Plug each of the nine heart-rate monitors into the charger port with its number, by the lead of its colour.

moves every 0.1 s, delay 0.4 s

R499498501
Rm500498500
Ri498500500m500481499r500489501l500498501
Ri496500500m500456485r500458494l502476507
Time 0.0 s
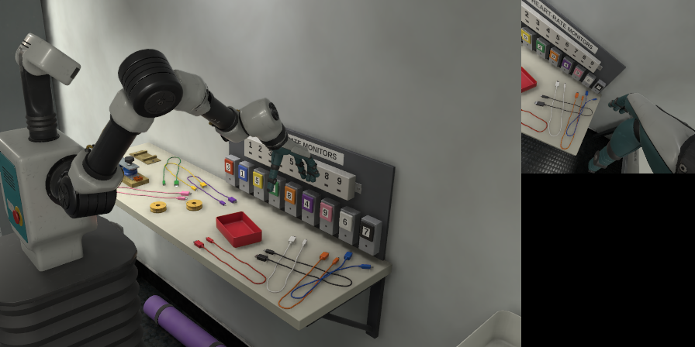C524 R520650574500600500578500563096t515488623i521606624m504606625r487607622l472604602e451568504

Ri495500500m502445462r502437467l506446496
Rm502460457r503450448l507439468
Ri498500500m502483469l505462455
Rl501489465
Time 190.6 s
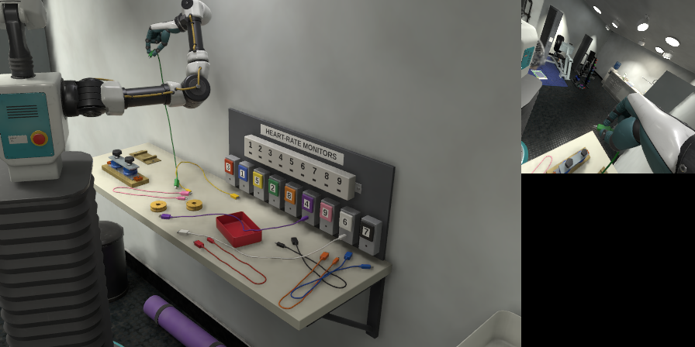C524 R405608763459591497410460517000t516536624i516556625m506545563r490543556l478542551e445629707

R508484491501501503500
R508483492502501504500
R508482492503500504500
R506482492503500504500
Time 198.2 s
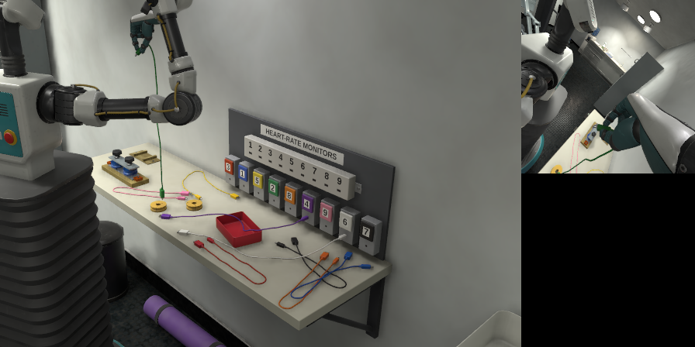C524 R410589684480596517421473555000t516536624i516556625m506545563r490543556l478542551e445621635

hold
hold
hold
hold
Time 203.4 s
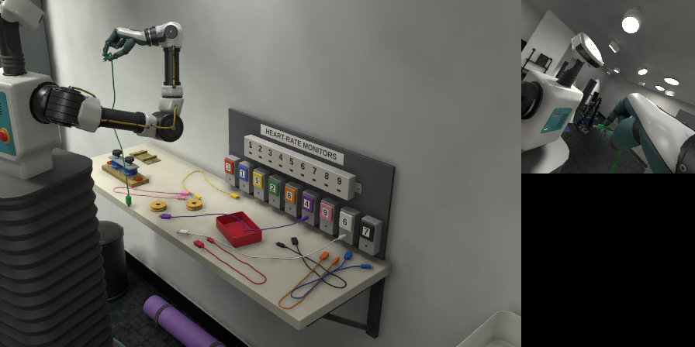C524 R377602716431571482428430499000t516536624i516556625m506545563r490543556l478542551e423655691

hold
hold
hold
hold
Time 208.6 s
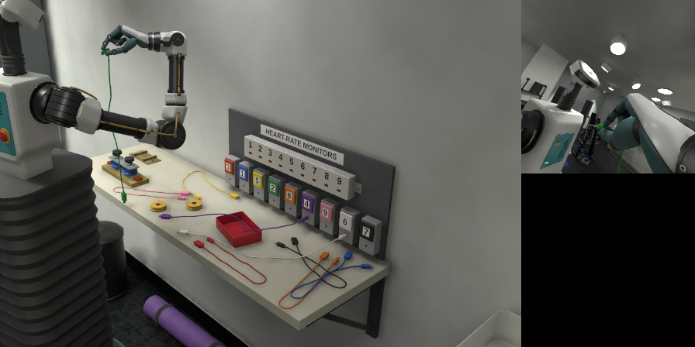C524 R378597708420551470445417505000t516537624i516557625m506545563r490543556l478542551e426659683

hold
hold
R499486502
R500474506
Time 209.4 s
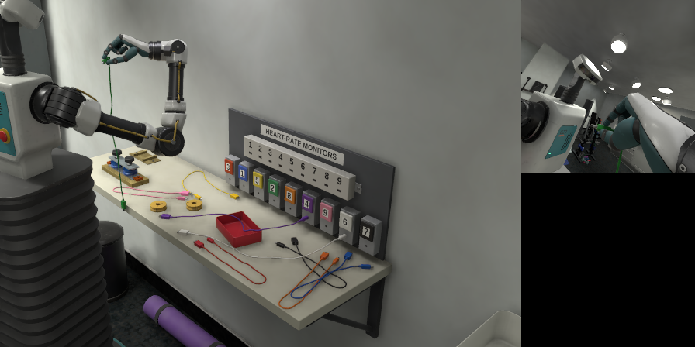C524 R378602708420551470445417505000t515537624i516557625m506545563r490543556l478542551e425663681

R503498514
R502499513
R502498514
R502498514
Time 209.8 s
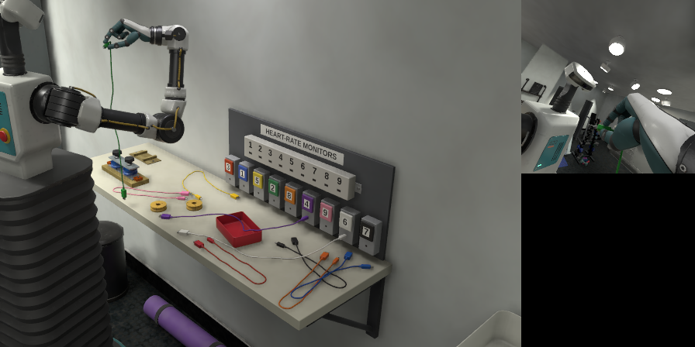C524 R379591713420552470445417504000t515537624i516557625m506545563r490543556l478542551e424654690

R502498515
R501499514
R502499514
R502499513
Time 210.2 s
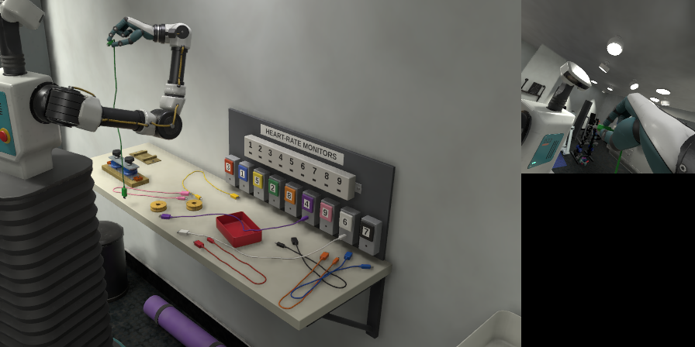C524 R381591719420551470445417505000t515537624i516557625m506545563r490543556l478542551e421653694

R501498511
R500500508
R499511504
R499524501
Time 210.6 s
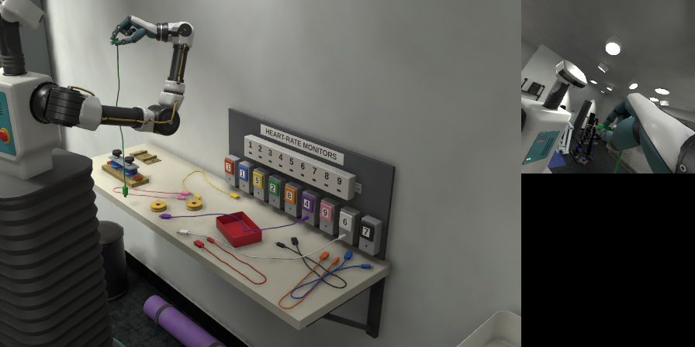C524 R383591725420551470445417505000t515537624i516557625m506545563r490543556l478542551e419651698

R499530499
R499527499
R498516499
hold
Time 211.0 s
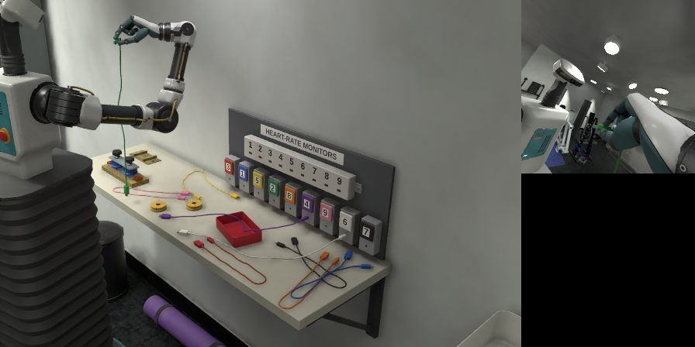C524 R384592729420551470445417505000t515537624i516557625m506545563r490543556l478542551e418650700

hold
hold
hold
hold
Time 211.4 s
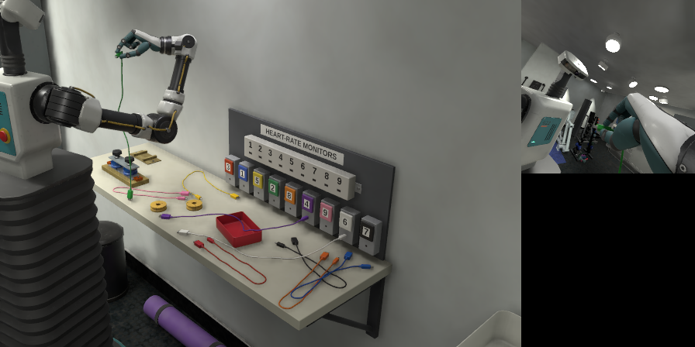C524 R384603728420551470445417505000t515537624i516557625m506545563r490543556l478542551e417658696

hold
R502503497497502498500
R505507495494504496500
R508509493491506494500
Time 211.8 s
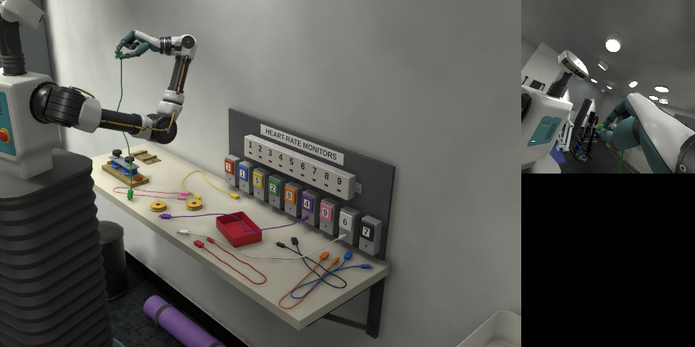C524 R384603728420551470445417505000t515537624i516557625m506545563r490543556l478542551e417658697

R509509492491506494500
R511511492489508494500
R512513493487509494500
R513513495486510493500
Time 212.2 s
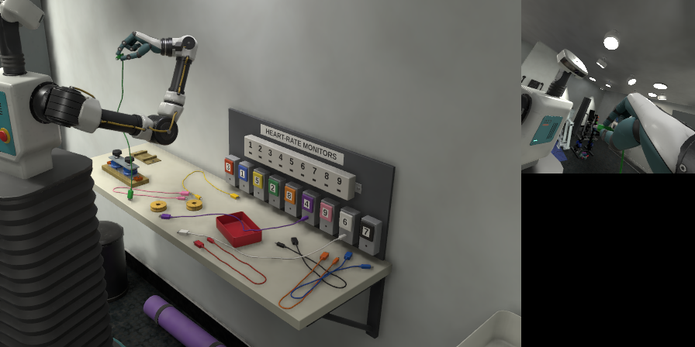C524 R385604728420552470444418508000t515537624i516557625m506545563r490543556l478542551e418659694

R514514496485510494500
R515514497485511494500
R517514497485512495500
R517513498485513496500
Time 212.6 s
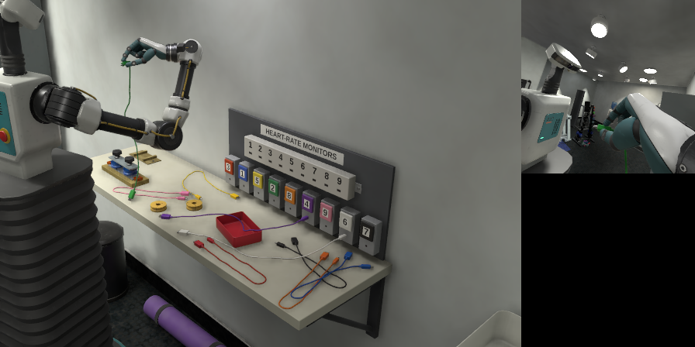C524 R390610725421554470439426528000t515537624i516557625m506545563r490543556l478542551e423661686

R517515498484513496500
R516515497485512496500
R517516497485512496500
R517516496485513495500
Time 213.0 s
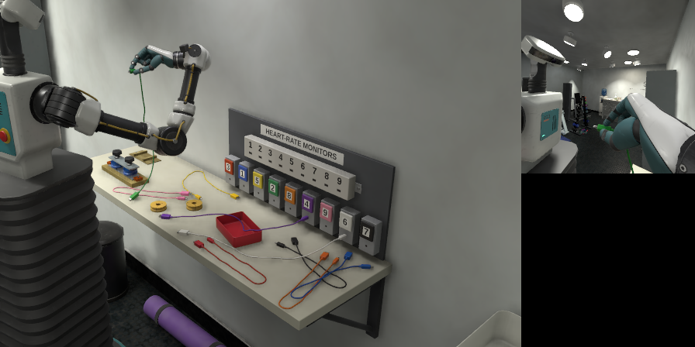C524 R397616723421554471440439551000t515537624i516557625m506545563r490543556l478542551e428662676

R517517495484513495500
R516517494484512496500
R516518494484512496500
R516519493484512495500
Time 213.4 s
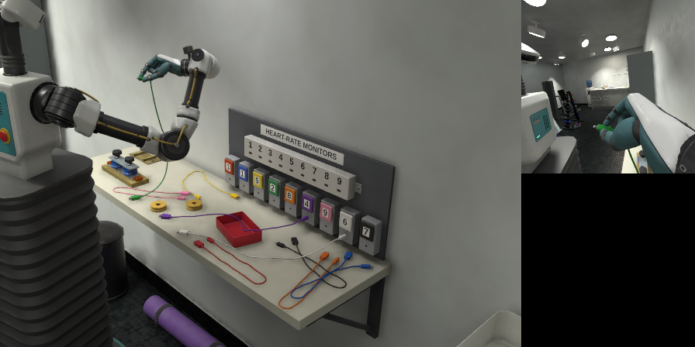C524 R404621723419552473447453570000t515537624i516557625m506545563r490543556l478542551e432662665

R515519492484511495500
R515520491484511495500
R516520490484511495500
R516520490484512495500
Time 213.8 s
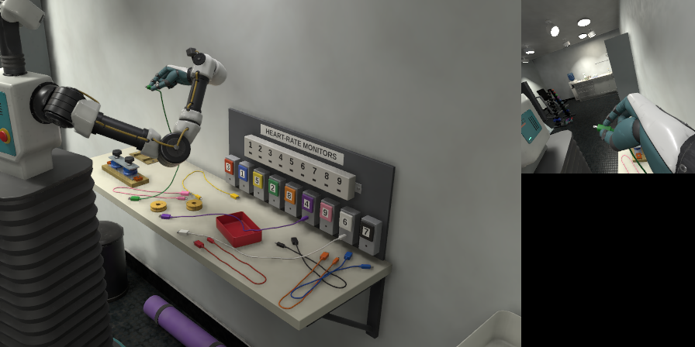C524 R412630721417550477461476589000t515537624i516557625m506545563r490543556l478542551e434661654

R516521490484512495500
R516521490485512495500
R517521490485512495500
R517521490485512495500
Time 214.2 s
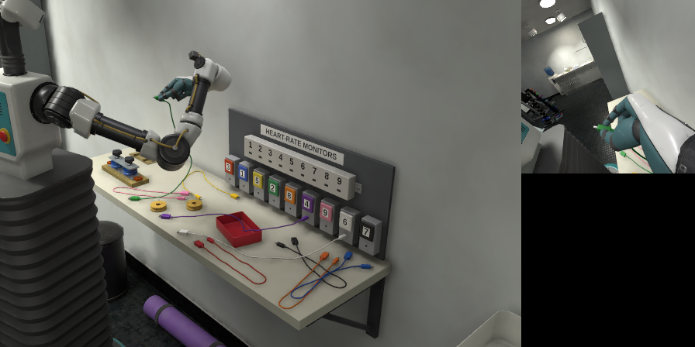C524 R419638717416551479475499597000t515537624i516557625m506545563r490543556l478542551e436659644

R518521490485512494500
R519521490485512494500
R519521491486513494500
R520522492486514494500
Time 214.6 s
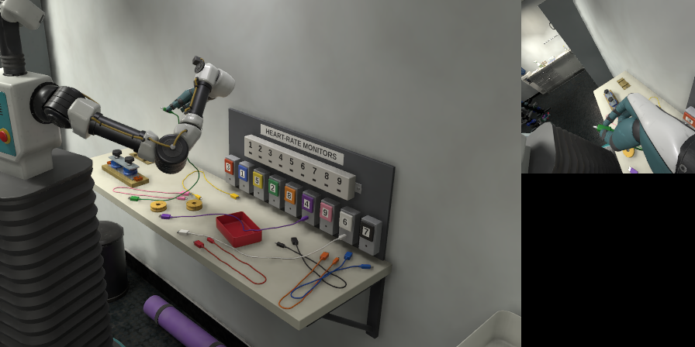C524 R426647713416551482492521597000t515537624i516557625m506545563r490543556l478542551e436656635

R520522492487514494500
R519520493488513494500
R517517494490511495500
R515515496491510495500
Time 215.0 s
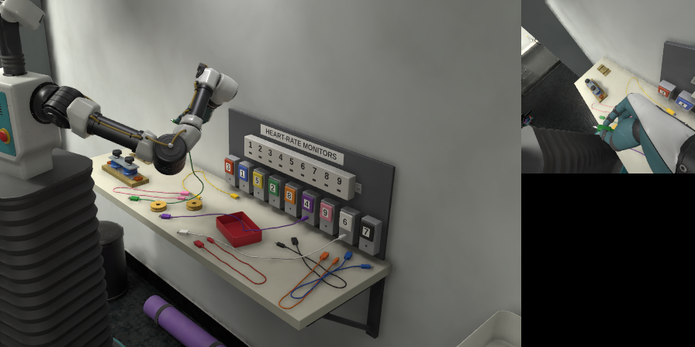C524 R434657709417554485511541591000t515537624i516557625m506545563r490543556l478542551e436654629

R512513496492509496500
R507508498495506497500
hold
hold
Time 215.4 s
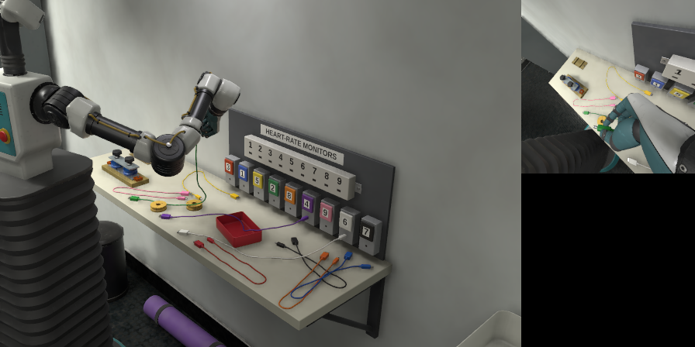C524 R442666706419558491530554579000t515537624i516557625m506545563r490543556l478542551e435653626

hold
hold
hold
R499498501
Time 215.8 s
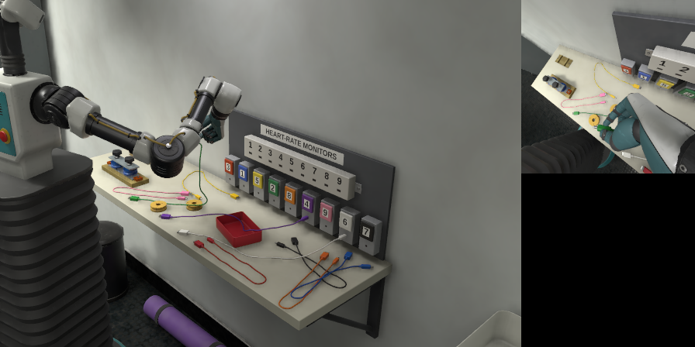C524 R446670705420560494538558572000t515537624i516557625m506545563r490543556l478542551e435654625

hold
hold
Rt505531485
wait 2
R505505499497504498500
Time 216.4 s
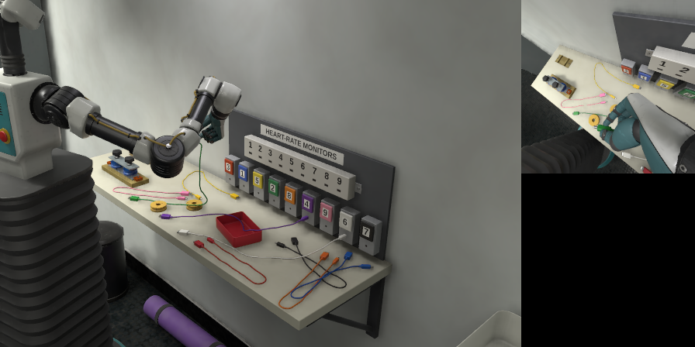C524 R446670705420560494538558572000t515537624i516557625m506545563r490543556l478542551e435654626

R511511497494508496500
R515516495492511495500
R517518495491513494500
R520519495491515493500
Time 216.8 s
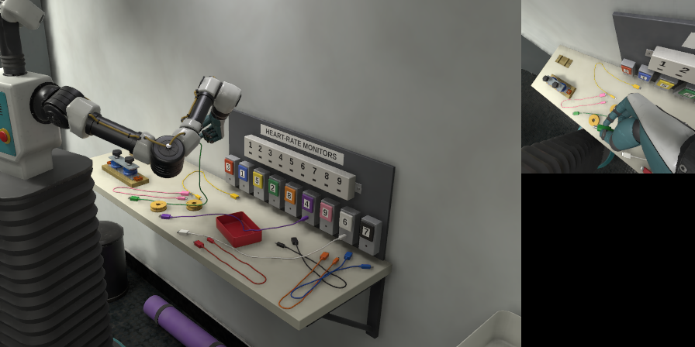C524 R446670705420560494538558572000t515537624i516557625m506545563r490543556l478542551e435654626

R520520495491515492500
R521520494491516492500
R520520494491516492500
R520519494492516491500
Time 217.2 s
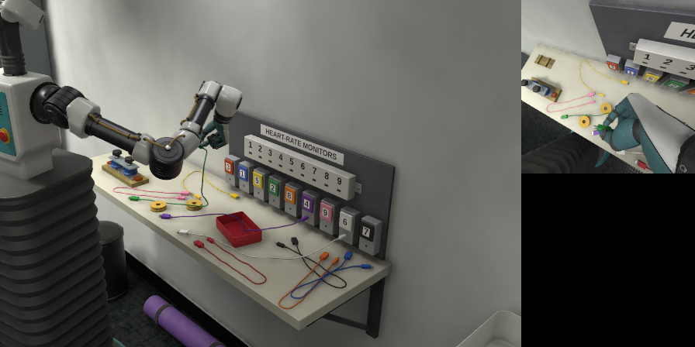C524 R451675704423564498549561562000t515537624i516557625m506545563r490543556l478542551e434656625

R519517494492516491500
R519516493493517491500
R519516492493517491500
R518516493494517491500
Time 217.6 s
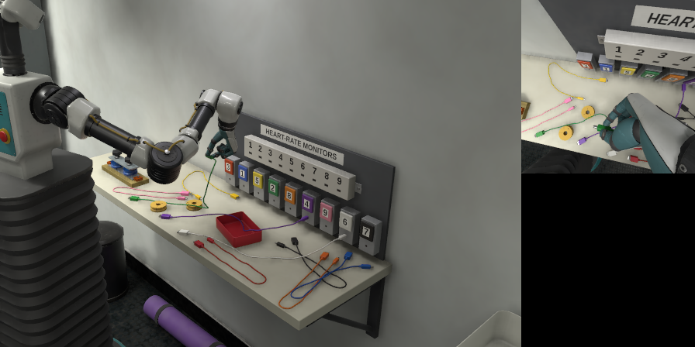C524 R462685702431572506568562539000t515537624i516557625m506545563r490543556l478542551e433659626

R518516493494517491500
R517515494495517491500
R516514494496517491500
R515515494497517491500
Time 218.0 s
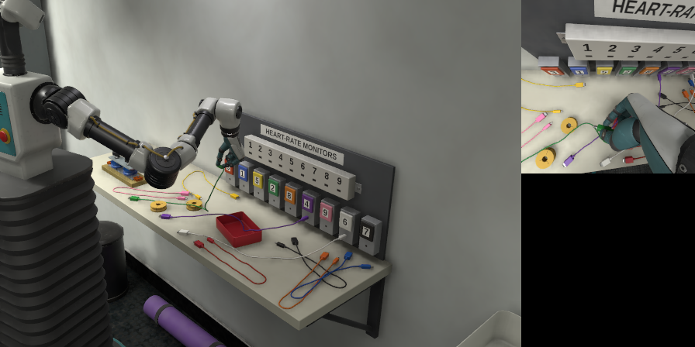C524 R470693699443581513582556516000t515537624i516557625m506545563r490543556l478542551e430664626

R515515495498518490500
R515516496499518490500
R515516497499518490500
R514517498500517490500
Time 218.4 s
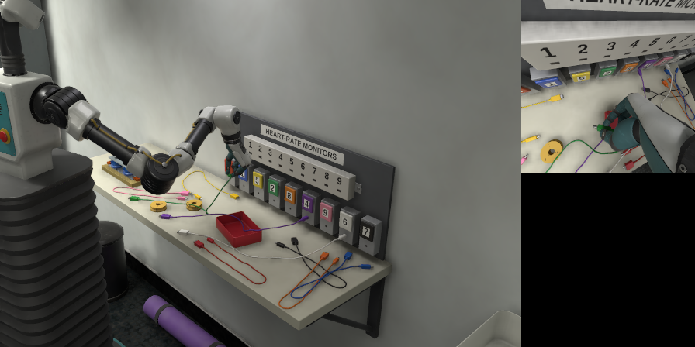C524 R478700697456588519588546491000t515537624i516557625m506545563r490543556l478542551e427670629

R514517500501517490500
R513517501502517489500
R513517501503517489500
R513518502503516488500
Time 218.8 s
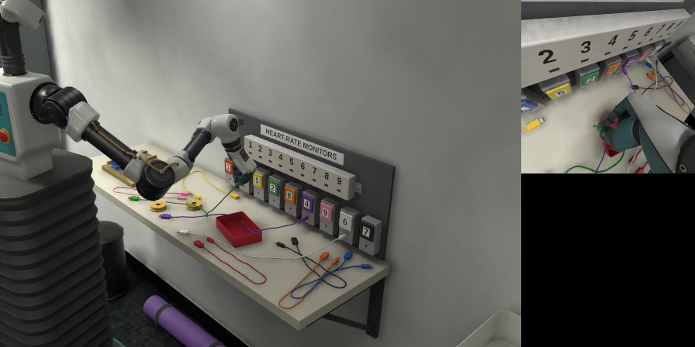C524 R486707695474593526589534468000t515537624i516557625m506545563r490543556l478542551e423676631

R513519502504516487500
R512519504504515486500
R512519504504513485500
R510517505503511486500
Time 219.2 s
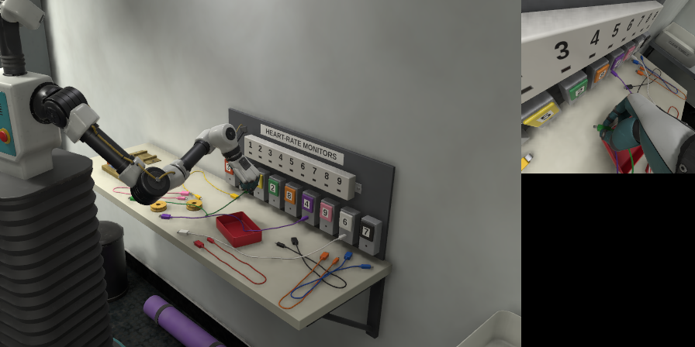C524 R492713695491595531584524451000t515537624i516557625m506545563r490543556l478542551e418683636

R508516505503509487500
R506514506502507488500
R505512505502505489500
R502507504501503492500
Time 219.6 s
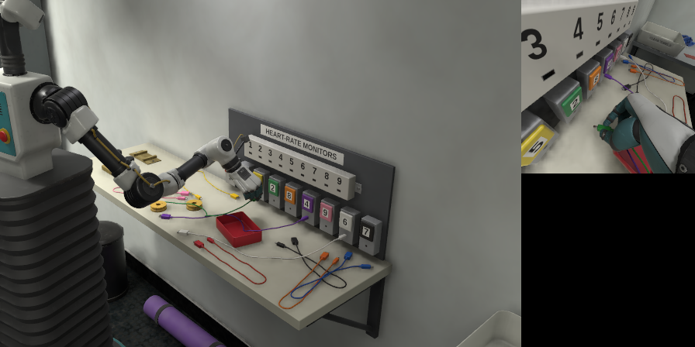C524 R499723696518592535574511433000t515537624i516557625m506545563r490543556l478542551e412690643

R500502501
hold
hold
hold
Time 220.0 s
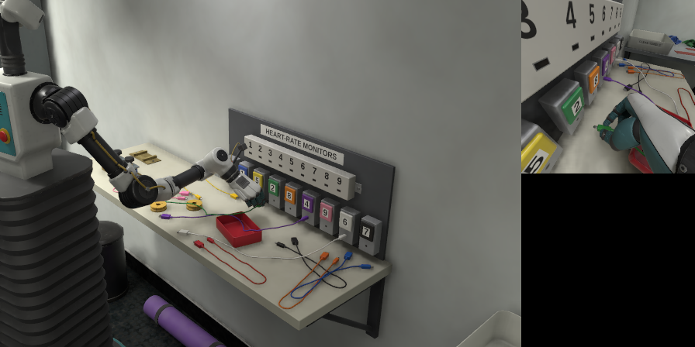C524 R503728698535587535568502427000t515537624i516557625m506545563r490543556l478542551e406694648

hold
R499498499
hold
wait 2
R501498503501502499500
